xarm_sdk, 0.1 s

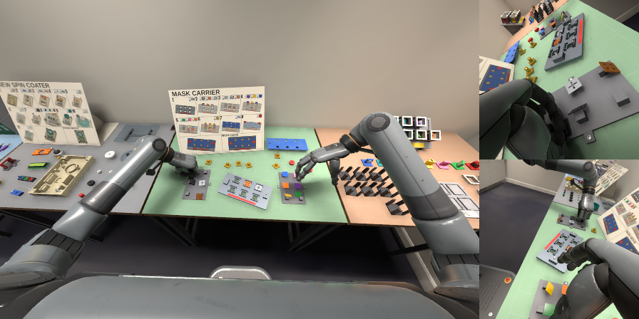R 425 -257 143, -36 5 -93, 20 98 -3, 96, tips 17 -13 122, 29 106 123, 6 107 125, -18 107 121. L 513 231 9, 0 0 -100, -19 98 0, 0, tips 18 -34 105, 24 -48 106, 6 -44 71, -13 -40 63. Base. Camera 126 2 617, 62 2 -78, 3 -100 0
right.set_servo_cartesian([425.1, -256.6, 143.1, -178.3, -21.0, 168.0])
right.set_gripper_position(850)
right.move_thumb(16.9, -12.7, 121.9)
right.move_index(29.1, 106.0, 123.5)
right.move_middle(5.6, 107.0, 124.6)
right.move_ring(-18.0, 106.8, 121.1)
left.set_servo_cartesian([513.4, 230.8, 8.5, -179.8, 0.0, -169.1])
left.set_gripper_position(0)
left.move_thumb(18.0, -33.8, 105.4)
left.move_index(24.1, -48.4, 106.4)
left.move_middle(5.6, -43.5, 71.0)
left.move_ring(-13.2, -40.4, 63.0)
base.move(0.0, 0.0, 0.0)

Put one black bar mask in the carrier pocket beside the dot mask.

right.set_servo_cartesian([425.2, -256.6, 143.0, -178.3, -21.0, 167.9])
right.move_thumb(16.8, -12.7, 121.9)
left.set_servo_cartesian([513.6, 230.8, 14.4, -179.8, 0.0, -169.0])
left.set_gripper_position(98)
left.move_thumb(17.0, -24.8, 108.5)
left.move_index(26.1, -67.5, 108.4)
left.move_middle(5.6, -43.5, 75.0)
left.move_ring(-13.2, -40.4, 67.0)
